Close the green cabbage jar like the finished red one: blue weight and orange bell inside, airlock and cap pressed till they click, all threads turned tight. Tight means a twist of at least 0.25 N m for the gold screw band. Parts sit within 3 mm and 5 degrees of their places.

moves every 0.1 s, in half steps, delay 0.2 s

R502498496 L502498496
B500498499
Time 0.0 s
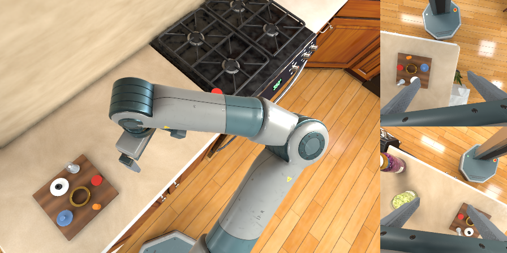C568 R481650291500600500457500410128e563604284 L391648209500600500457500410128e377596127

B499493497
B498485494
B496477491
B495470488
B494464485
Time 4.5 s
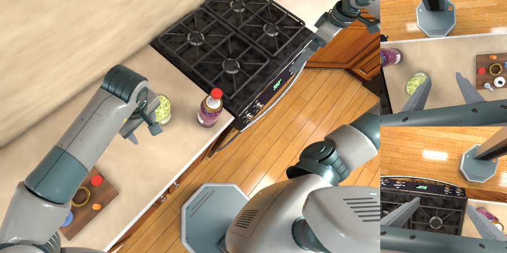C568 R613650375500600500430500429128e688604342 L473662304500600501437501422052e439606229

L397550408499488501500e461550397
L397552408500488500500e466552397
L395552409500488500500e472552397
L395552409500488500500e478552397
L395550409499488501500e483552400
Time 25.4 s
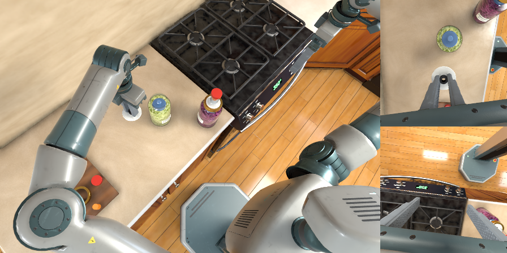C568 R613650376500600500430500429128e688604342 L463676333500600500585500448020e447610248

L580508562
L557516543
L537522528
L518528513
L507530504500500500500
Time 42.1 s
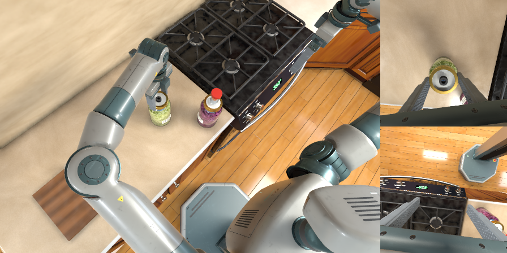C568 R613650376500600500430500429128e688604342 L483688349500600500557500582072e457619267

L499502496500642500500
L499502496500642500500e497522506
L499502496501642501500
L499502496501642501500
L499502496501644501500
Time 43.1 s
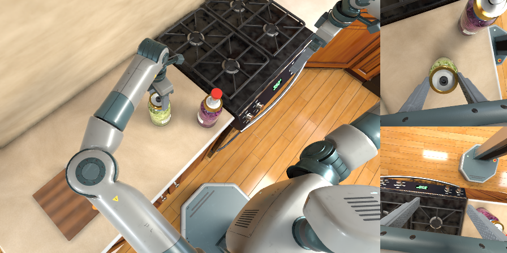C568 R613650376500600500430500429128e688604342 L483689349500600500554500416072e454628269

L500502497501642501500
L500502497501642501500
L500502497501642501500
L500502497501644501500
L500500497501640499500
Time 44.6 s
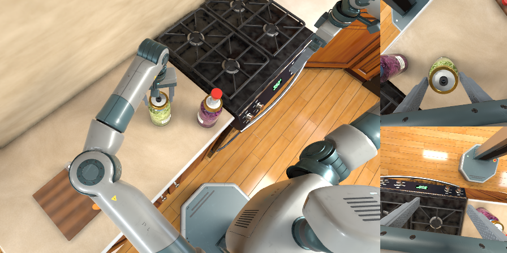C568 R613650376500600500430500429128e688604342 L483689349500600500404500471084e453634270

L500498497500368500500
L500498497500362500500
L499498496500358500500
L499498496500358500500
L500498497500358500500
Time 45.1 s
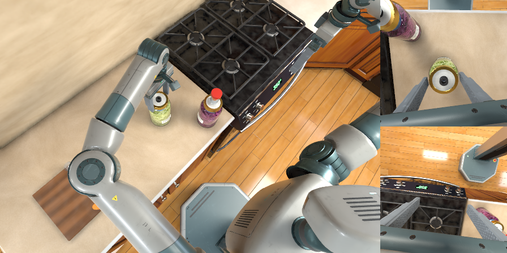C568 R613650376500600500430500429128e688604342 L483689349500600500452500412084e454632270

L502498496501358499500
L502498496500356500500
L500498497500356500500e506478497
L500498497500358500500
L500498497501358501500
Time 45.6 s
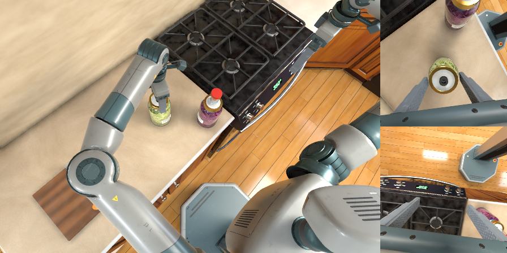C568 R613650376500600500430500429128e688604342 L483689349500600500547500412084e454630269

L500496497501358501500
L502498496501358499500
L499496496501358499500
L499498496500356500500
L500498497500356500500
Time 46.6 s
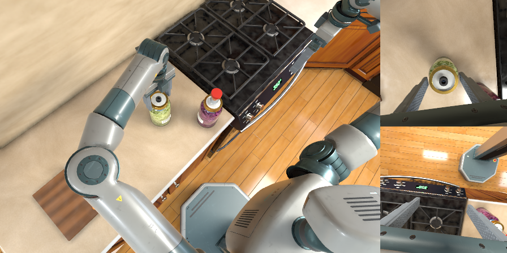C568 R613650376500600500430500429128e688604342 L483689349500600500564500577084e456621268

L500496497500356500500
L500498497500360500500
L499496496500372500500
L499498496500392500500
L499498496500426500500
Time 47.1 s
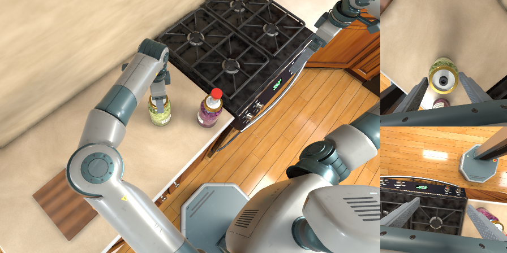C568 R613650376500600500430500429128e688604342 L483689349500600500472500596084e459615267

hold
hold
L500498497500494500460
L500498497500498500460
L500498497500500500460
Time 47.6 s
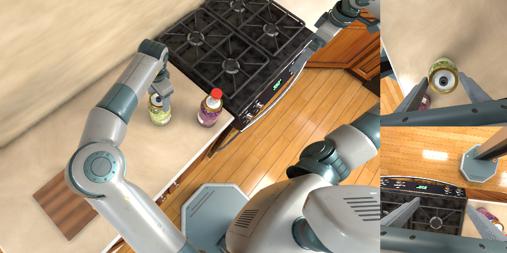C568 R613650376500600500430500429128e688604342 L483689349500600500436500577084e460612267

L500498497500500500490
L500498497500500500490
L500498497501500501490
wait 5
L500498497500528500500
L500500497500560500500
L500500497500598500500
L500502497500624500500
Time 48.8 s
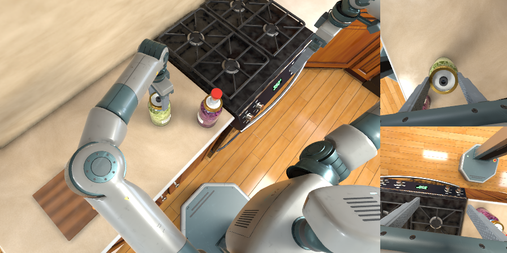C568 R613650376500600500430500429128e688604342 L483689349500600500438500578072e460612267

L502502496500640500500
L502504496500646500500
L502506496500648500500
L502506496500650500500
L502508496500650500500
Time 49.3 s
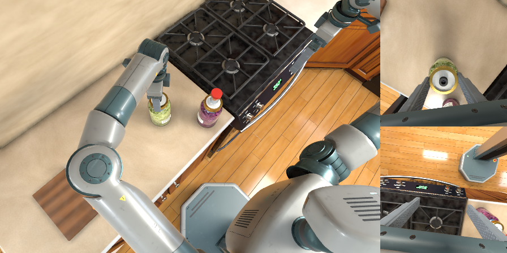C568 R613650376500600500430500429128e688604342 L483689349500600500514500599072e458617268

L502508496500650500500
L500510494500650500500
L500510494500650500500e493528504
L500512494500650500500e496526507
L500512494500650500500
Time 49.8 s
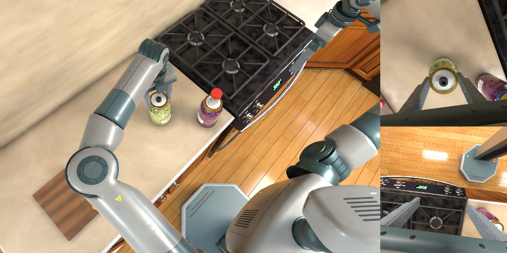C568 R613650376500600500430500429128e688604342 L483689349500600500592500539072e455623268

L500514494500650500500
L500514494500650500500
L499516496500650500500
L499516496500650500500
L499518496500650500500
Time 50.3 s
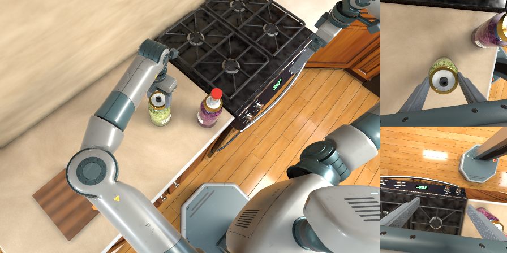C568 R613650375500600500430500429128e688604342 L483690349500600500581500441072e454627269

L499518496500648500500
L499518496500636500500
L499518496500620500500
L499518496500598500500
L499518496500580500500
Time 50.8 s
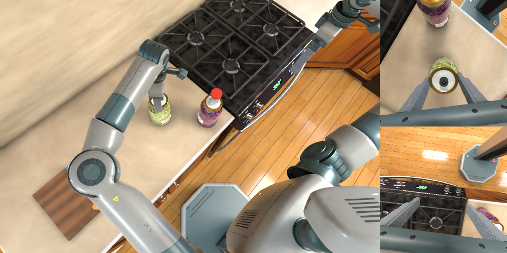C568 R613650375500600500430500429128e688604342 L483690349500600500493500400072e454632269

L497518497500564500500
L497518497500554500500
L497518497500548500500
L497518497500546500500
L499500499500494500500
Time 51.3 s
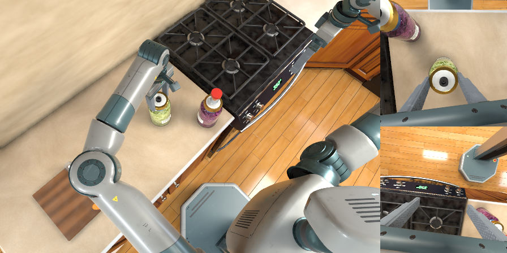C568 R613650375500600500430500429128e688604342 L483690349500600500441500419072e453634270

hold
hold
hold
hold
hold
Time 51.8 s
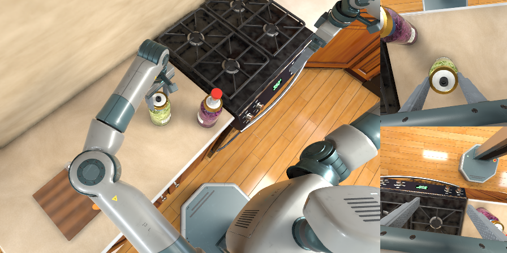C568 R613650376500600500430500429128e688604342 L483690349500600500436500423072e453634270

L500510494
L500518494
L500520494500504500500
L500520494500512500500
L500520494500518500500
L499520496499520499500
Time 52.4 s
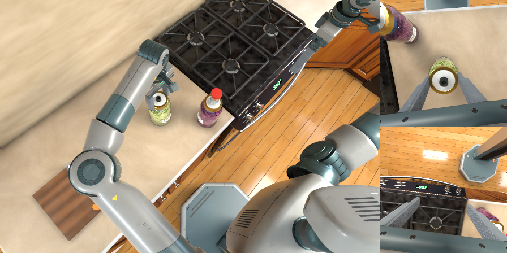C568 R613650375500600500430500429128e688604342 L483690349500600500438500422072e453634270

L499520496499518499500
hold
hold
hold
hold
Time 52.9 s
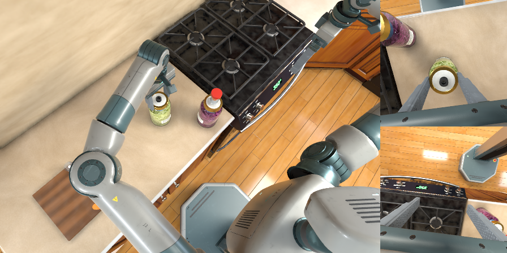C568 R613650375500600500430500429128e688604342 L483690349500600500431500428072e453634270

hold
L499510496
L500500494
hold
L500498494500502500514
hold
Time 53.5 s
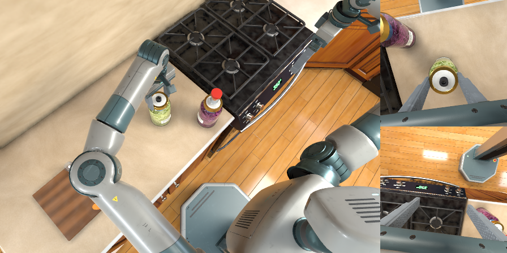C568 R613650376500600500430500429128e688604342 L483690349500600500430500429072e453634270

hold
hold
hold
L500498497
hold
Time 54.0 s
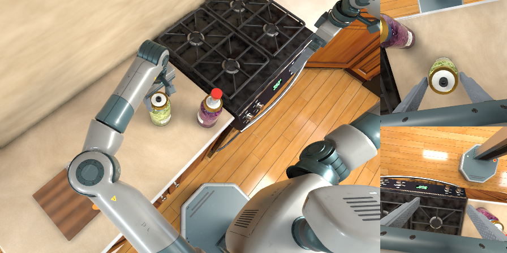C568 R613650376500600500430500429128e688604342 L483690349500600500429500429086e453634269

hold
L500478497
L499456496500502500500
L496438493500500500500
L486434485500498500500
L466442469500494500500
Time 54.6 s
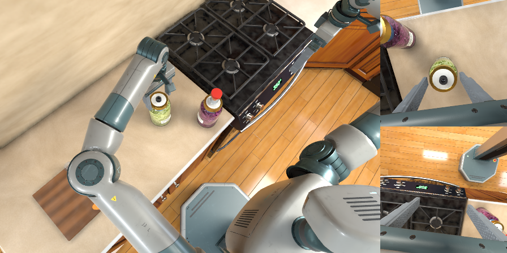C568 R613650376500600500430500429128e688604342 L483685349500600500429500429086e454631269

L442454453500492500464
L419474434500488500500
L399490419500486500500
L391504410500484500500
L385512407500484500500
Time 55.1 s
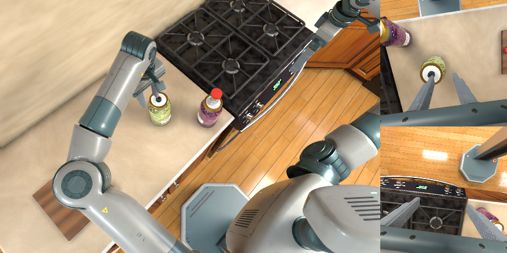C568 R613650376500600500430500429128e688604342 L473677342500600500433500426050e450627263

L385520407500482500500
L385524407499482499500
L387528406499482499500e448522401
L385530407499482501500e455518402
L384530406499482501500
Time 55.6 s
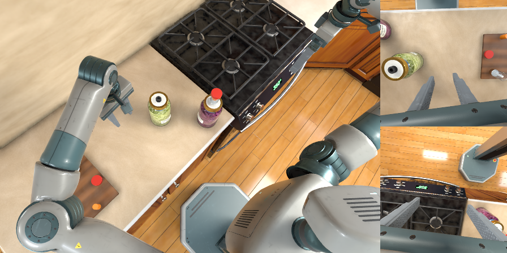C568 R613650375500600500430500429128e688604342 L451680324500600500442501419050e436631244

L384530406499480501500
L385530407500480500500
L385532407500482500500
L388534407500482500500
L390536409500484500500
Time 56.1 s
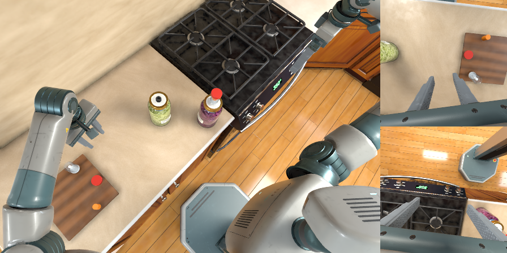C568 R613650375500600500430500429128e688604342 L428686306500600500453500412050e428635224

L399538416500486500500
L409540427499488501500
L430540443499490501500
L452538460
L472540477
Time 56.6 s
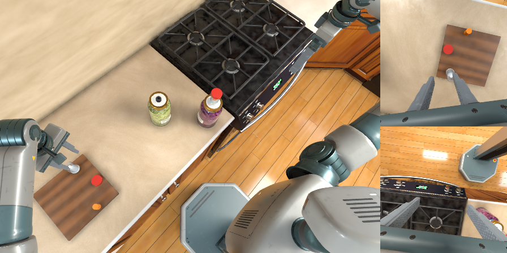C568 R613650375500600500430500429128e688604342 L407694290501600500462500407050e424641208

L488538487
L496528493501498501500
hold
hold
hold
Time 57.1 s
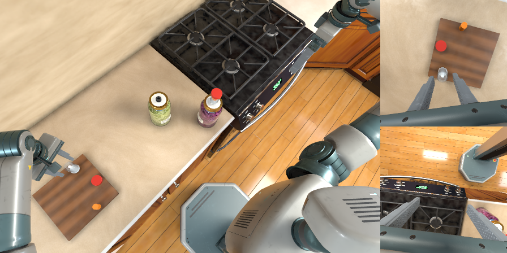C568 R613650375500600500430500429128e688604342 L403701286500600500464500407050e423645204

hold
L498516504500502500500
L497532508
L497548508497502500500e501516516
L498556504
L500554500
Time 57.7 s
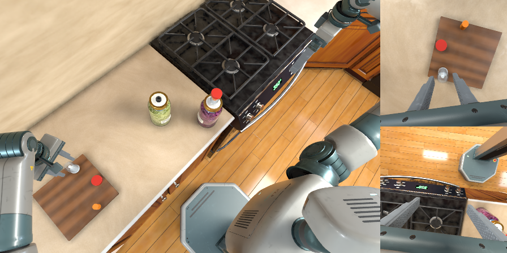C568 R613650375500600500430500429128e688604342 L402704286500600500464500407050e423646204

L502550496
L502534496
hold
hold
L501500499501500501460
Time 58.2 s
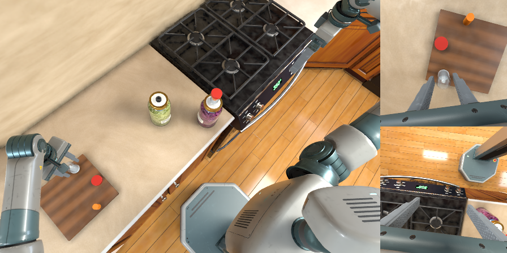C568 R613650375500600500430500429128e688604342 L402714287500600499464499407050e423650205

L501498499501500501460
L500498497500500500460
L499498499500500500490
L499498499500500500490
L501498499500500500490
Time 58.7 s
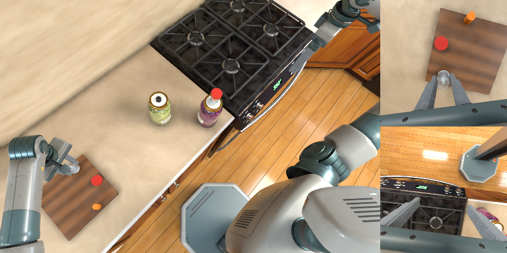C568 R613650375500600500430500429128e688604342 L402715287500600499464499407034e423651205

hold
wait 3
L500476497
L503454500503500500500
L513430507
L528418518
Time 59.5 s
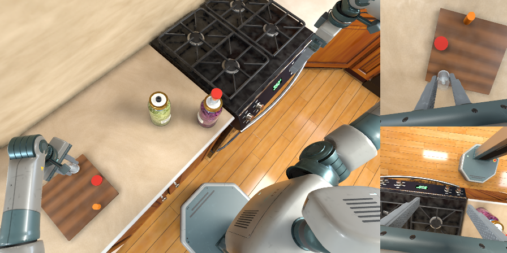C568 R613650375500600500430500429128e688604342 L402715287500600499464499407034e423650205

L553412536
L575412553
L591416568
L604422575
L609430578e523454586
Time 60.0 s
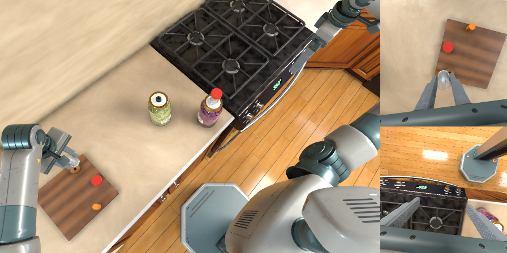C568 R613650375500600500430500429128e688604342 L408699292500600500464500407034e424644209

L611436580
L614442580
L615444581
L616446583
L615446584
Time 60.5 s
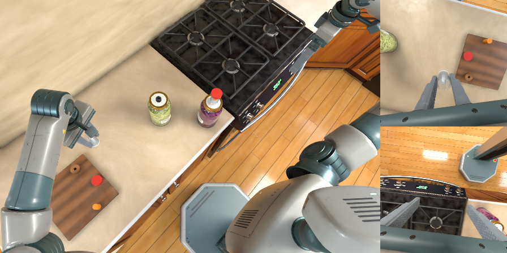C568 R613650376500600500430500429128e688604342 L429686308500600500464500407034e428635225

L615446584e556446598
L615446581e565436595
L615446581e572436594
L616448583
L615452581
